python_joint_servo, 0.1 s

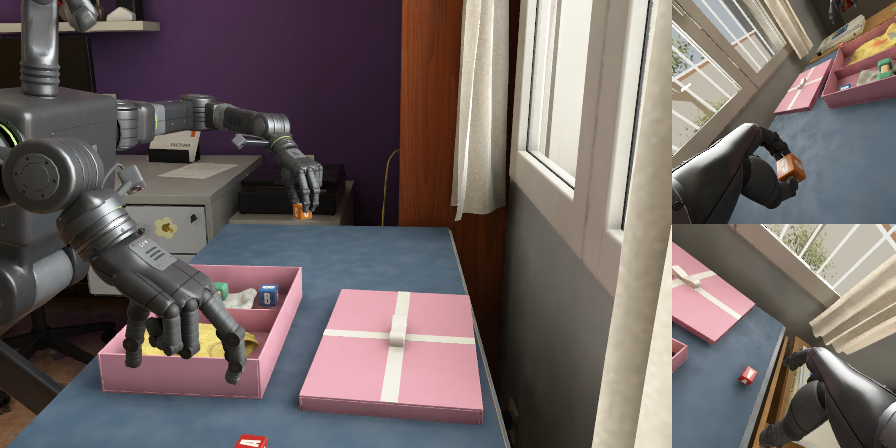R joints 129 77 -118 88 -91 55 -168, 546 -492 164, 0 0 -100, 100 -1 0, 96, tips 15 -8 124, 24 102 125, 6 104 125, -10 40 66, -21 39 60. L joints 92 85 -86 120 95 -35 -10, 469 277 129, 19 -17 -97, -73 64 -26, 28, tips 15 -25 124, 24 -68 125, 7 -68 125, -10 -42 56, -22 -42 51. Torso joints 183. Base. Camera 820 -1009 469, -20 94 -28, 98 21 -1
right.servo_j([2.255, 1.346, -2.063, 1.542, -1.584, 0.956, -2.928])
right.gripper.move(0.096)
right.move_thumb(0.015, -0.008, 0.124)
right.move_index(0.024, 0.102, 0.125)
right.move_middle(0.006, 0.104, 0.125)
right.move_ring(-0.010, 0.040, 0.066)
right.move_little(-0.021, 0.039, 0.060)
left.servo_j([1.603, 1.475, -1.509, 2.097, 1.655, -0.618, -0.168])
left.gripper.move(0.028)
left.move_thumb(0.015, -0.025, 0.124)
left.move_index(0.024, -0.068, 0.125)
left.move_middle(0.007, -0.068, 0.125)
left.move_ring(-0.010, -0.042, 0.056)
left.move_little(-0.022, -0.042, 0.051)
torso.move(0.183)
base.move(0.000, 0.000, 0.000)

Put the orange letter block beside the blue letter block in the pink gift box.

right.servo_j([2.245, 1.339, -2.064, 1.543, -1.592, 0.934, -2.915])
right.gripper.move(0.071)
right.move_thumb(0.015, 0.007, 0.124)
right.move_index(0.024, 0.089, 0.125)
right.move_middle(0.006, 0.091, 0.125)
right.move_ring(-0.010, 0.041, 0.066)
left.servo_j([1.602, 1.451, -1.510, 2.144, 1.498, -0.616, 0.024])
left.gripper.move(0.013)
left.move_thumb(0.017, -0.043, 0.119)
left.move_index(0.022, -0.059, 0.123)
left.move_middle(0.006, -0.061, 0.123)
left.move_little(-0.021, -0.042, 0.051)
